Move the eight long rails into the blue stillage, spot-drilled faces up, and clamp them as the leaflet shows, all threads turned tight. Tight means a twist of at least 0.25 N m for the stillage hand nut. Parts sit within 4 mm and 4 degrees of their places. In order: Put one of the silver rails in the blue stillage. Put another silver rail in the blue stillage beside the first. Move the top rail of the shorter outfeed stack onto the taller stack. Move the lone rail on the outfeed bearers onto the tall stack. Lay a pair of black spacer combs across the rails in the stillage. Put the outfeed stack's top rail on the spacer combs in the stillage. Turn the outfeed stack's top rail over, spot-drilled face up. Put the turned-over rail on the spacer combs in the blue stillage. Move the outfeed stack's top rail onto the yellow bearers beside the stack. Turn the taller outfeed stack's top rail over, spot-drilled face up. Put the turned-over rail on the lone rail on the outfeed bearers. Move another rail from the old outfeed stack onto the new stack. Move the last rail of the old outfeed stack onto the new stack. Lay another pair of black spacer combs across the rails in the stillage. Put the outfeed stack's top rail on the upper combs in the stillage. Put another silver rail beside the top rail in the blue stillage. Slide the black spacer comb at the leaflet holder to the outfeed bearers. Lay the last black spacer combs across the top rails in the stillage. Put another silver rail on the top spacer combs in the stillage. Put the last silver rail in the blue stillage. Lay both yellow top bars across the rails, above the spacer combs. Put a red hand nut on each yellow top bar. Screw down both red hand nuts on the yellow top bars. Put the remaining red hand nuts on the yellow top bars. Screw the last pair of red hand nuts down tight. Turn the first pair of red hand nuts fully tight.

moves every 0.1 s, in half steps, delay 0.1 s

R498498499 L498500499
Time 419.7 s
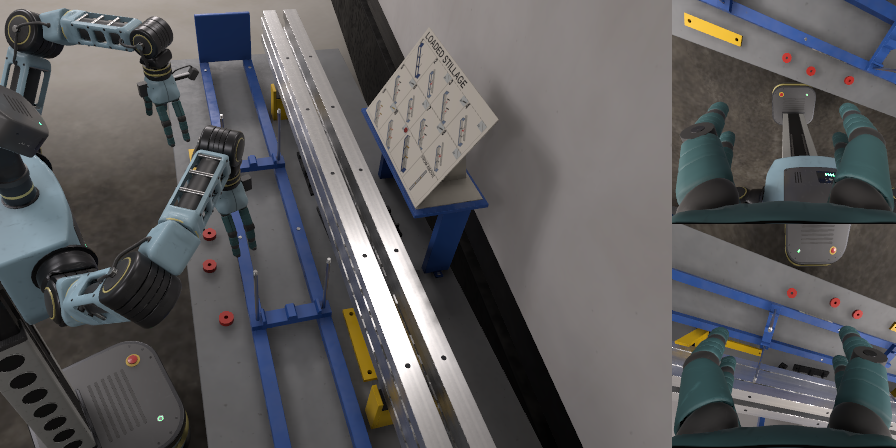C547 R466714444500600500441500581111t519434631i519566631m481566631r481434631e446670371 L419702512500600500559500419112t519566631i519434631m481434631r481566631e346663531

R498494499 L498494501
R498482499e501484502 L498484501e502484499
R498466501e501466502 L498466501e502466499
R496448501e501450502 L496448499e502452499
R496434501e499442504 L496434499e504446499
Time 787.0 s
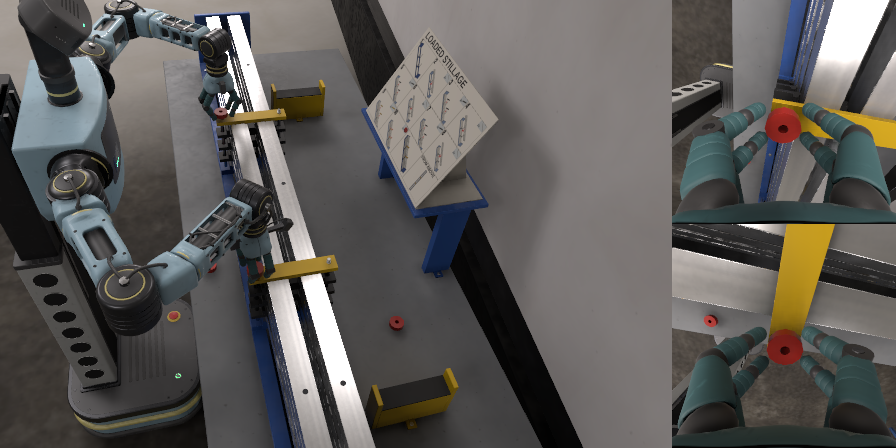C547 R478746442500600500564500423035t519475631i519526631m481527631r481474631e436689378 L435746586500600500579500562037t519527631i519473630m481473631r481526631e365695616

R500498500500364500500 L498498499500364500500
R498498499500364500500 L498498499500364500500
R498500501500364500500 L499498498500364500500
R498500499500364500500 L500500500500364500500
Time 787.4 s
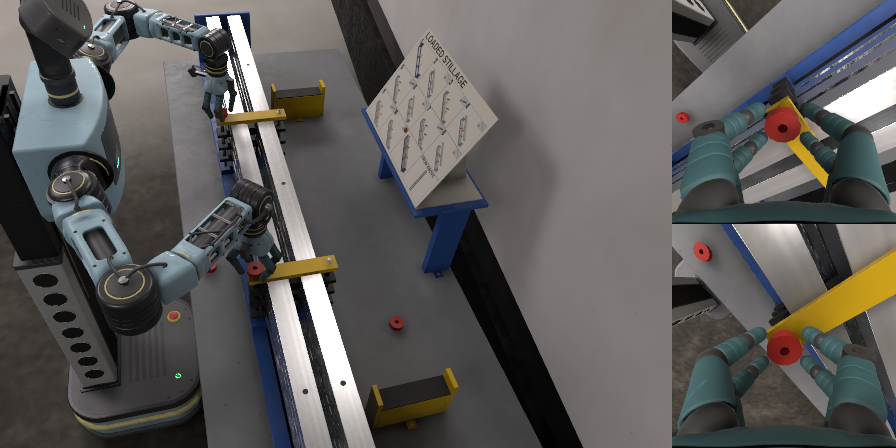C547 R478745442500600500600500491035t519475631i519526631m481527631r481474631e436689378 L435746586500600500512500599037t519527631i519473630m481473631r481526631e365696616

R498500499500364500500e501498502 L498500501500364500500
R499498498500364500500 L498500501500364500500
R498498501500364500500 L498500499500364500500
R498500501500364500500 L498498499500364500500
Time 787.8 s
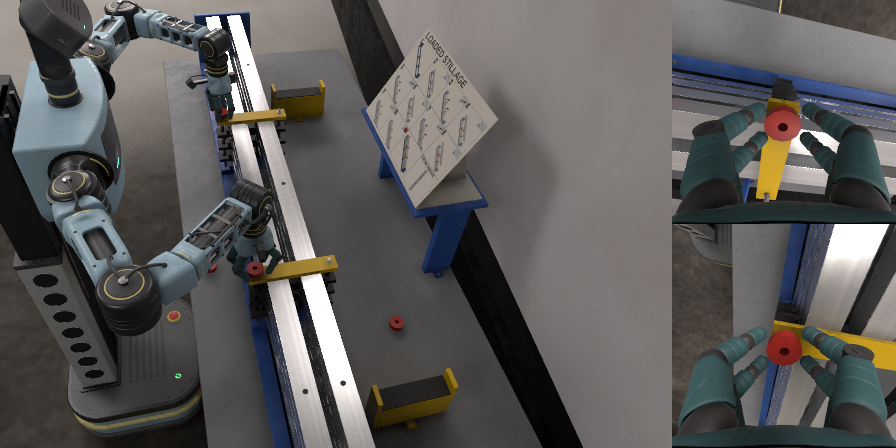C547 R478745442500600500577500563035t519475631i519526631m481527631r481474631e436689378 L435746586500600500439500579037t519527631i519473630m481473631r481526631e365696616

R498500501500364500500 L498498499500364500500
R498500499499364498500e501496504 L498498501499364498500
R498500499499364498500 L498500501499364498500
R498498499499364498500 L498500501500364500500
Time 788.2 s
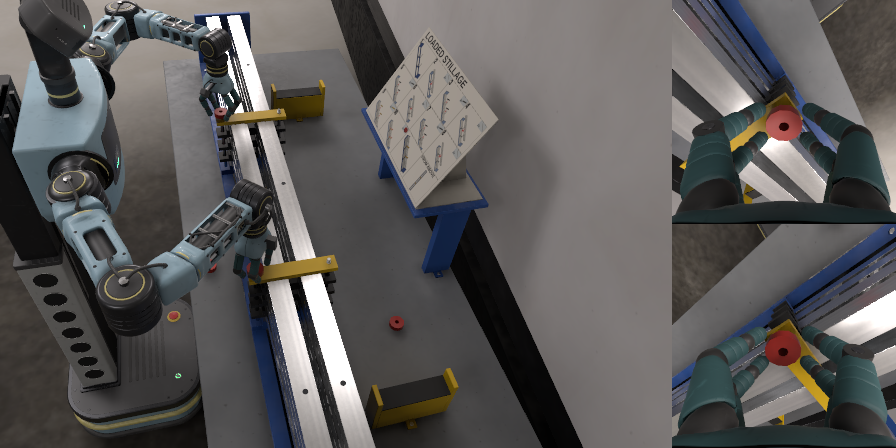C547 R478746442500600500510500599035t519475631i519526631m481527631r481474631e436689378 L435746586500600500401500513037t519527631i519473630m481473631r481526631e365696616

R498498499498366501500 L498500499500364500500
R499500498498366501500 L498498499500364500500e501494502
R500500500498364501500 L498498499500364500500
R498500501500364500500 L498498501500364500500
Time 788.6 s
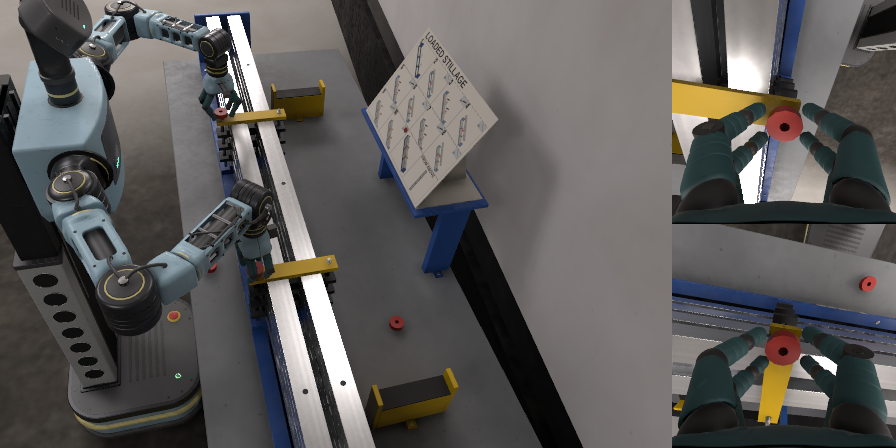C547 R479746442500600500438500578035t519475631i519526631m481527631r481474631e436689378 L435746586500600500420500440037t519527631i519473630m481473631r481526631e365695616

R498498501500364500500e501494502 L498500499500364500500
R498498499500364500500 L498500499500364500500
R498498499499364498500 L498500499501364498500
R498500499499364498500 L498498501501364498500
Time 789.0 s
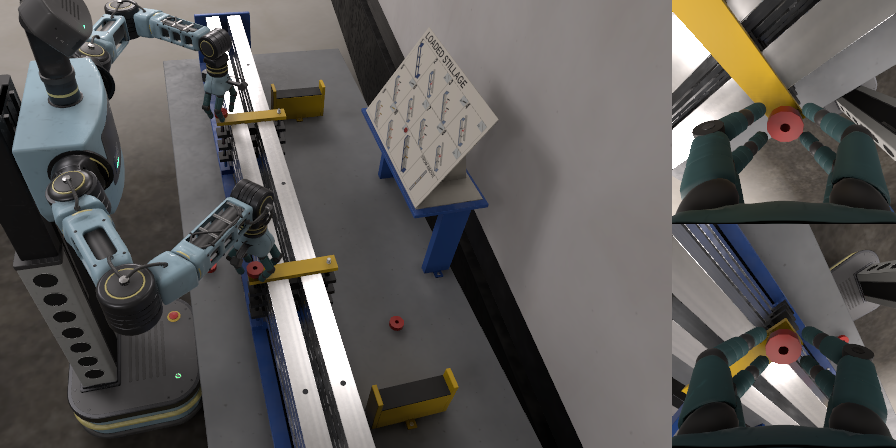C547 R479745442500600500401500512035t519475631i519526631m481527631r481474631e437689378 L435746586500600500486500401037t519527631i519473630m481473631r481526631e365695616

R498500499499364498500 L498498501500364500500
R498500499500364500500 L498500499500366500500
R498498501500372500500 L498500499500372500500
R498500501500408500500 L499500498500408500500
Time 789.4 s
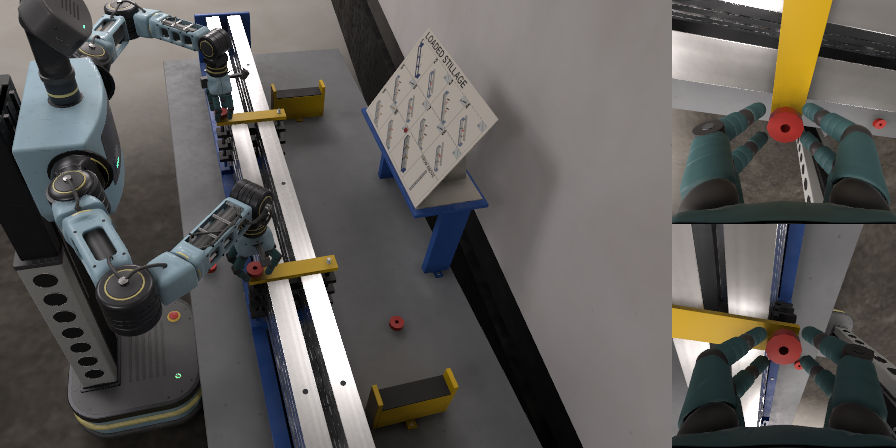C547 R478746442500600500420500439035t519475631i519526631m481527631r481474631e436690378 L435746586500600500559500419037t519527631i519473630m481473631r481526631e365696616

hold
R498498499500482500500 L498498499500482500500
R498498499
hold
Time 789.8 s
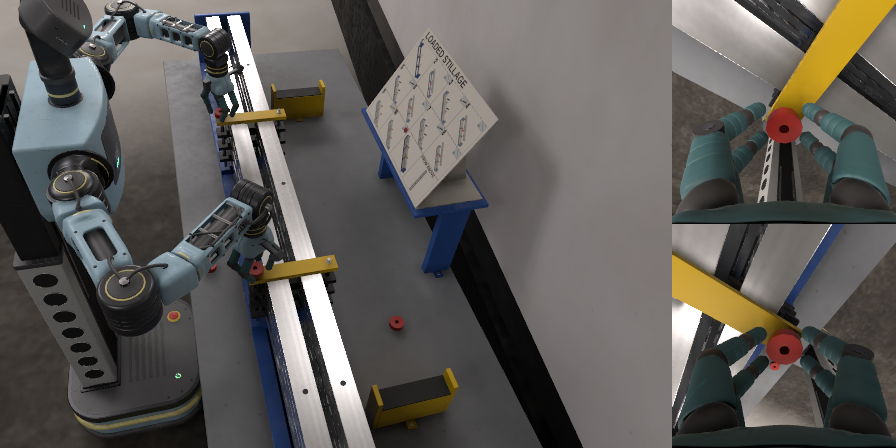C547 R478746442500600500436500423035t519475631i519526631m481527631r481474631e436690378 L435746586500600500575500434037t519527631i519473630m481473631r481526631e365696616

L498500501
hold
Rt500504500i500495500m500496500r500505500 Lt500496501i500504501m500504501r500496501
hold
Rt500504500i500495500m500496500r500505500 Lt500496500i500504500m500504500r500495500
Rt500504500i500495500m500496500r500505500 Lt500494500i500505500m500505500r500494500
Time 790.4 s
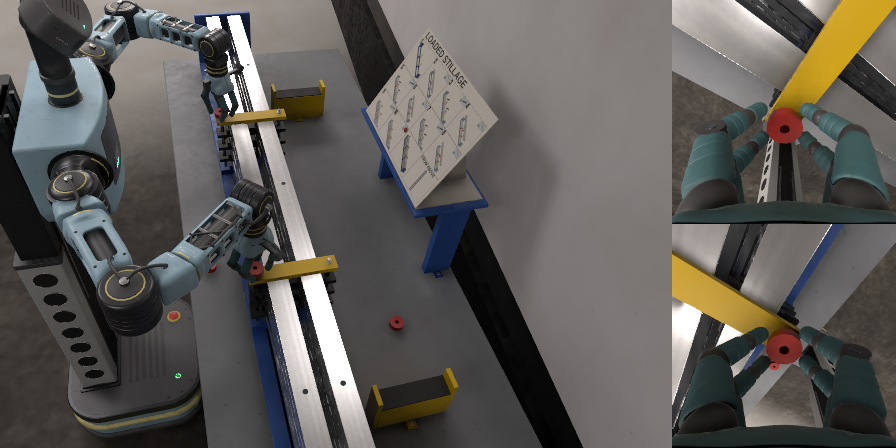C547 R478745442500600500436500423028t519478631i519522631m481524631r481478631e437690378 L435746586500600500575500434031t519523631i519476631m481476631r481523632e365696616

Rt500504500i500495500m500496500r500505500 Li500505500m500505500r500494500
Rt500499500i500495500m500496500r500505500 Lt500495500i500505500m500505500r500499500
Ri500500499m500496500r500505500 Lt500495500i500505500m500505500
Ri500500499m500496500r500500499 Lt500499500i500505500m500501500
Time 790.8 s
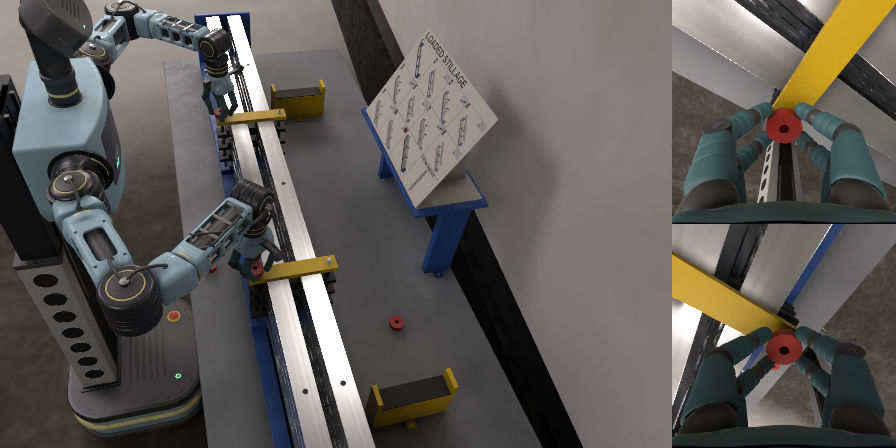C547 R478745442500600500436500424024t519479631i519519631m481519631r481482632e436690378 L435746586500600500575500434019t519518632i519482631m481481632r481521632e365696616

Rm500496500r500500499 Li500505500
Rm500496500 Lt500500499i500506499m500500499
Ri500501500m500495500 Li500506499
Rt500499500m500495500 Li500506499
Rt500501500i500498500m500497499r500503500 Li500506500
Rt500506498i500490497m500490496r500510497 Li500506499
Rt500507498i500489496m500489495r500511496 Li500507499
Rt500507498i500488496m500488495r500512496 Li500508499
Rt500507498i500487496m500488495r500512495
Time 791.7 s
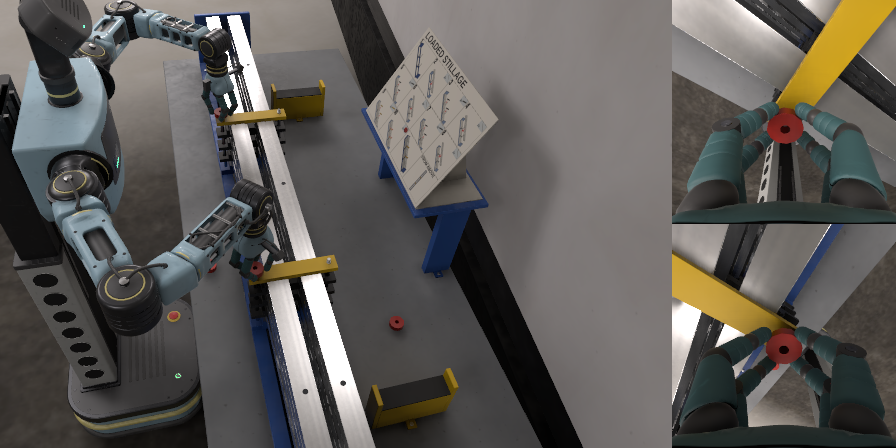C547 R478746442500600500436500424021t519481630i519518630m481513630r481485630e437690378 L435746586500600500575500434015t519519631i519488633m481481631r481522632e365696616

Rt500508498i500486495m500487494r500513495 Lt500498499i500506497m500503499r500495498
Rt500507498m500488495r500512495 Lt500493498i500513494m500510497r500487496
Rt500508497i500484494m500486494r500513494 Lt500488496i500520490m500517494r500480493
R499498498499506498500t500509497i500482493m500485493r500515494 L497498497500506500500
R499498498499542498500t499510497i500481493m500484493r500515494e501494502 L497498497500542500500t500490496i500521489m500517493r500480492
R499498498500584500500 L499498496500584500500i500521489m500517493r500479492
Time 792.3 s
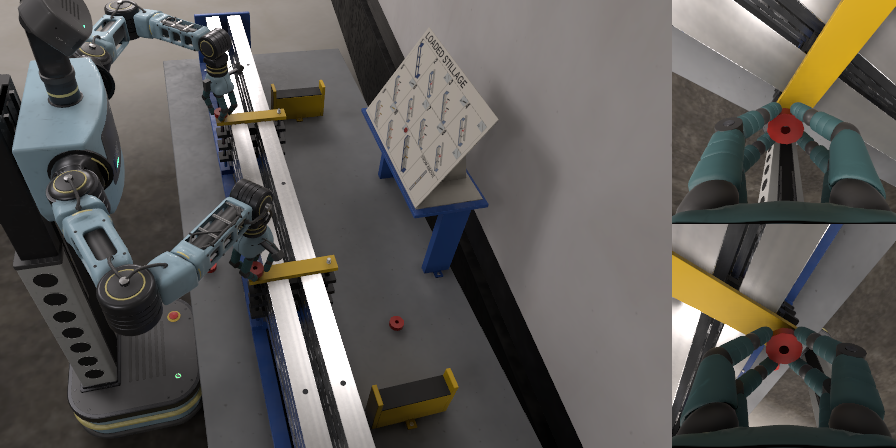C547 R478746443500600500431500427020t519481630i519518630m481512630r481486630e436690378 L435746586500600500571500430008t520514630i519490632m481484630r481521631e365696616

R499498498502618499500i500482493 L499498496500618500500
R499498498502632499500 L497498497500632500500
R499498496502636499500 L497498497500638500500
R497498497500638500500 L495498497500638500500
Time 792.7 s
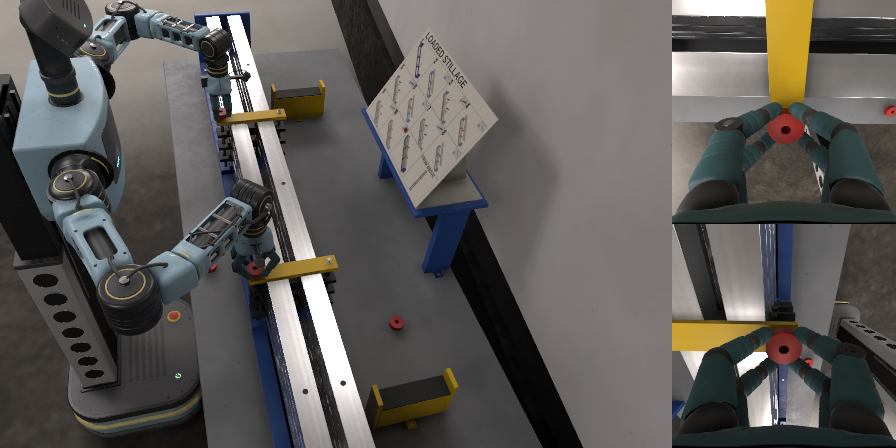C547 R479746443500600500401500488020t519481630i519518630m481512630r481486630e436690378 L435746586500600500510500401007t520513629i519490631m481484630r481521631e365696616

R497498497500638500500e501496504 L495498497500638500500
R497498497500638500500 L495498497500638500500e502494501
R497498497502638499500 L494498500500638500500
R495498497502638499500 L494498500499638498500
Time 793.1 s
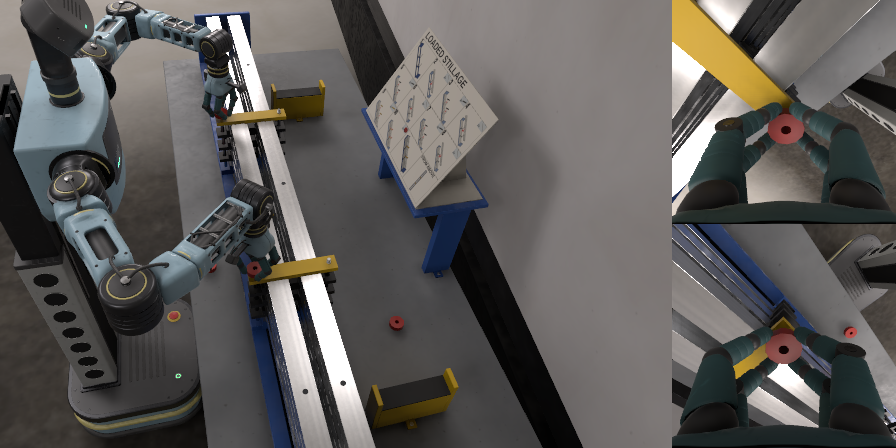C547 R479746443500600500421500561020t519481630i519518630m481512630r481486630e436689378 L436746586500600500437500422007t520513629i519490631m481484630r481521631e365696616

R495498497500638500500 L492498502500636500500
R493498498500636500500 L492498502500636500500
R493498498500636500500e501496502 L493498504500638500500
R494498500500638500500 L493498504500638500500
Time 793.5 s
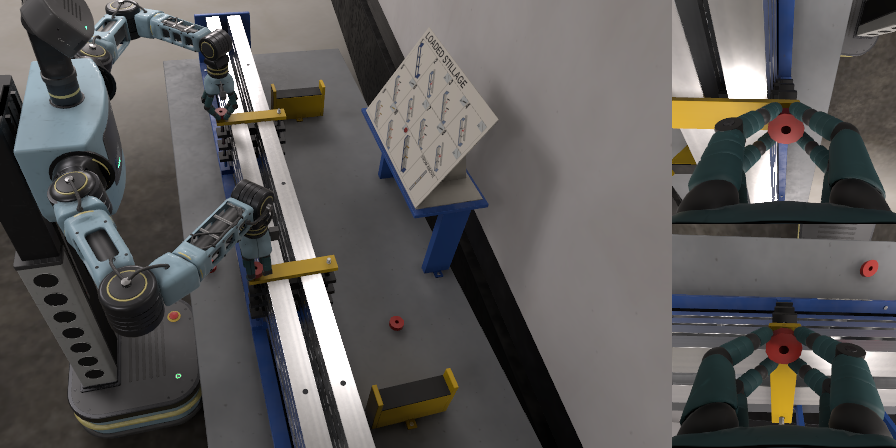C547 R479746442500600500486500599020t519481630i519518630m481512630r481486630e436690378 L436746585500600500401500489007t520513629i519490631m481484630r481521631e365695616

R494498500500638500500 L493498506500638500500
R492498500500638500500 L495498505500636500500
R492498502502636499500 L496498507500636500500
R492498502502638499500 L496498507500638500500
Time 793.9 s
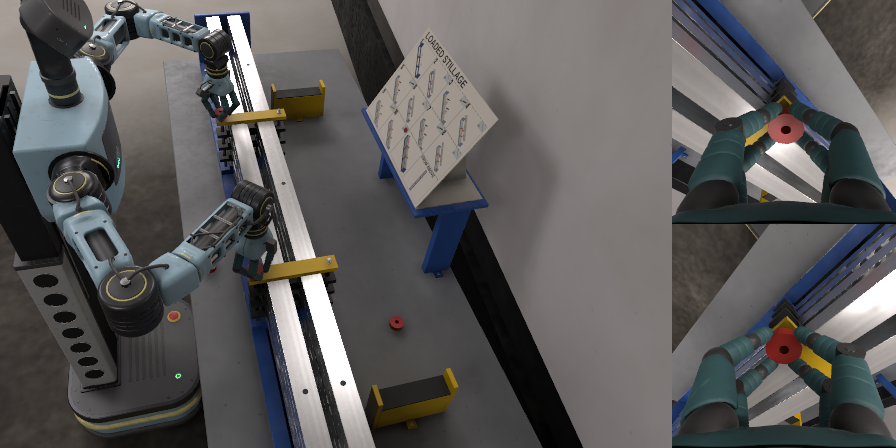C547 R479746442500600500560500580020t519481630i519518630m481512630r481486630e436689378 L435746585500600500421500562006t520513629i519490631m481484630r481521631e365696616

R493498504500638500500e501496502 L498498507500638500500
R495498504500638500500e503494503 L498498507500638500500
R495498504500636500500 L500498508500636500500
R495498505500636500500m500486494 L500498508499636498500
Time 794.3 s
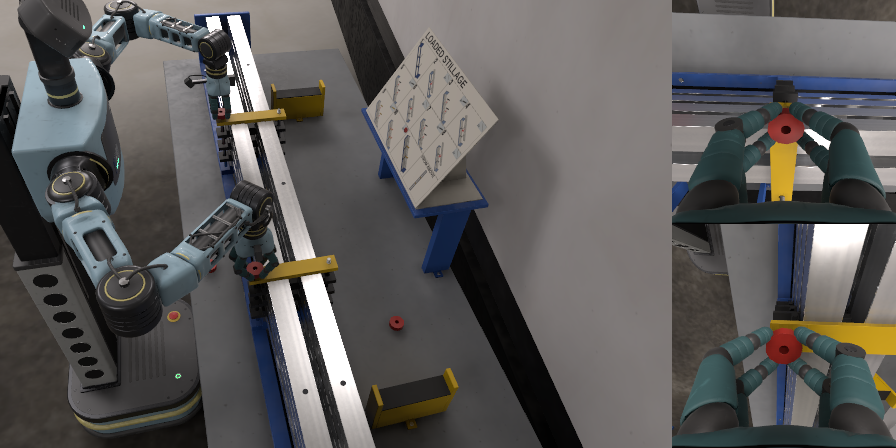C547 R479746442500600500599500514020t519481630i519518630m481512630r481486630e436689378 L435746585500600500488500599006t520513629i519490631m481484630r481521631e365696616

R495498505502636499500 L502498506499638498500
R497498505502638499500 L502498506499638498500
R497498505502638499500 L504498505502638499500e506496500
R499498504500638500500 L503498503502636499500
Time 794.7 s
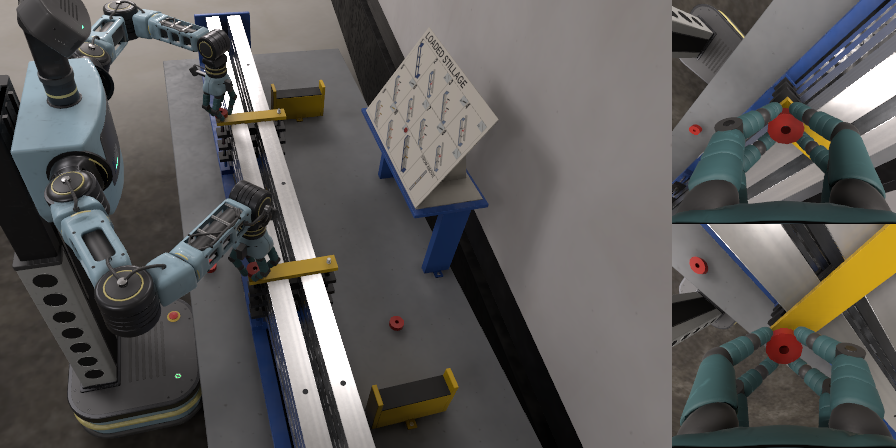C547 R478746442500600500581500441020t519481630i519518630m481512630r481486630e436689378 L434746586500600500561500579006t520513629i519490631m481484630r481521631e364696616

R499498504500638500500 L503498503502636499500
R499498504500636500500e501496502 L502498501499638498500
R501498502502636499500 L502498501500638500500
R501498502502630499500 L502498499500630500500
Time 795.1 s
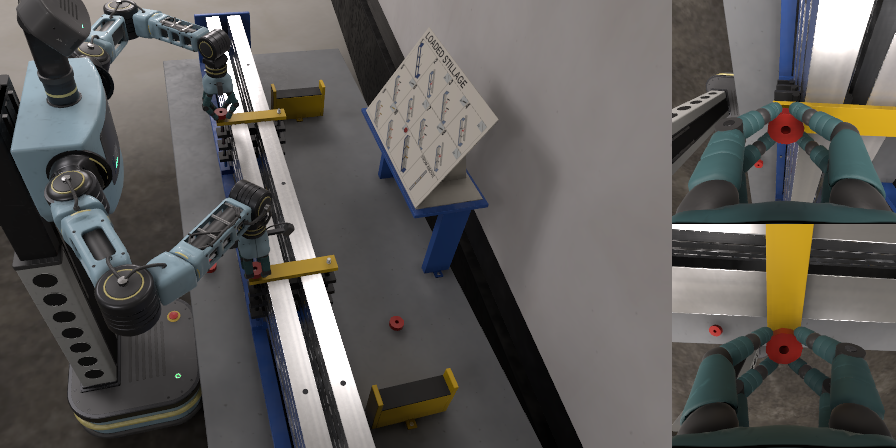C547 R478746442500600500516500401020t519481630i519518630m481512630r481486630e436689378 L434746586500600500599500514006t520513629i519490631m481484630r481521631e365696616

R501498502502594499500 L502498499500594500500
R500498500500554500500 L501498498499552498500
R500498500 L501498498
R500498500500506500500i500481492
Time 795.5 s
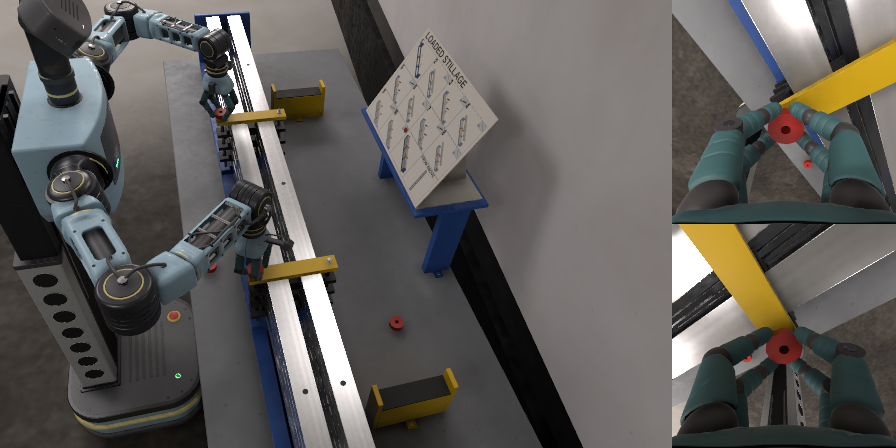C547 R478746442500600500475500403020t519481630i519518630m481512630r481486630e436689378 L435746586500600500596500473006t520513629i519490631m481484630r481521631e365696616

hold
L501498498502502499500
hold
hold
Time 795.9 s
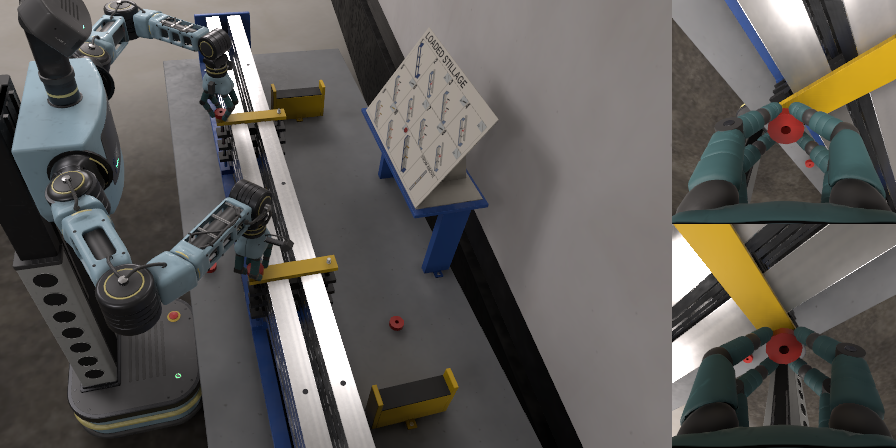C547 R478746442500600500475500403020t519481630i519518630m481512630r481486630e436689378 L435746586500600500596500472006t520513629i519490631m481484630r481521631e365696616

hold
Rt500505498i500490496m500493497r500507497 Lt499495498i500517491m500514494r500481493
Rt500501500i500499500m500501500r500499500 Lt499502500i500504496m500505498r500490497
Rt500498500i500502500m500502500r500498500 Lt499510501i500489499m500494500r500501499
Rt500496500i500504500m500504500r500496500 Lt499513502i500485500m500491501r500505500
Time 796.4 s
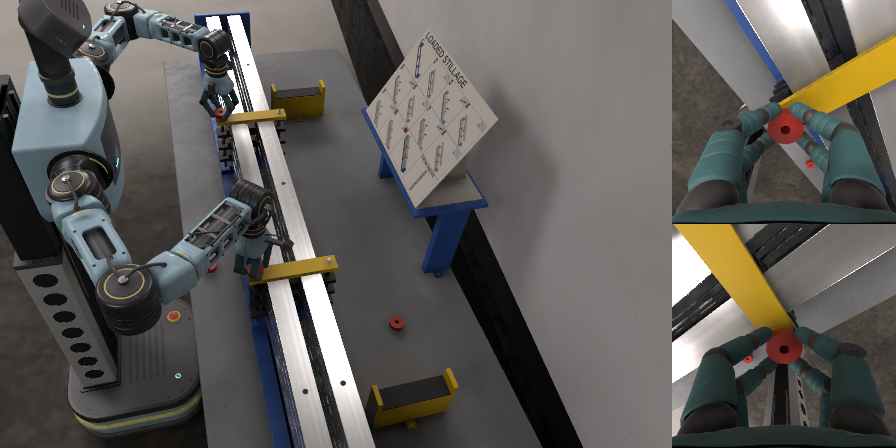C547 R478746442500600500475500403023t519480630i519520631m481514630r481484630e436689378 L435746586500600500596500472012t520515629i519487631m481482630r481521631e365696616

Rt500493500i500506500m500511500r500491500 Lt499513502i500484500m500491501r500506500
Rt500493500i500506500m500513500r500490500 Lt499507501
Rt500498501i500504500m500513500r500492501 Lt500501500i500496500m500497500r500502500
Ri500501500m500505500r500496501
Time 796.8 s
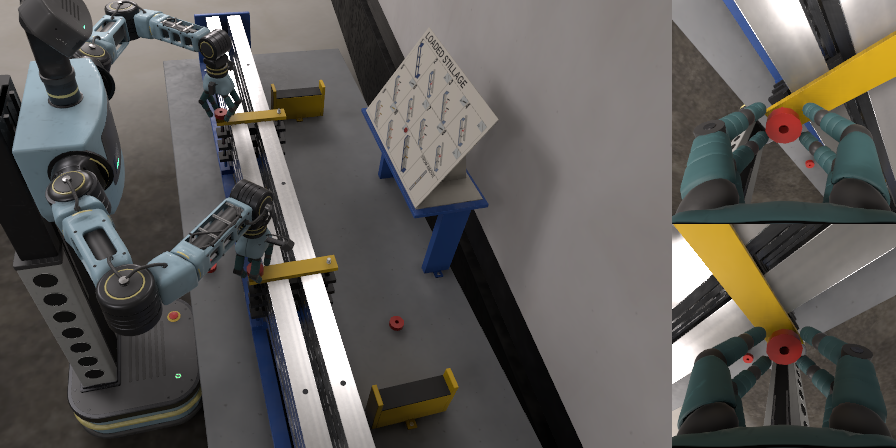C547 R479746442500600500474500403036t519473630i519526631m481526631r481475630e436689378 L435746586500600500596500472039t518527631i519473631m481474631r481526631e365696616

R498500499500476500500m500500501r500499501 L498498499500476500500i500501500m500501500
R498500499500436500500 L498498499500436500500m500501500
R498500499500398500500m500498500 L498498499500396500500e499494502
R498498501500374500500m500499500 L498500501500374500500
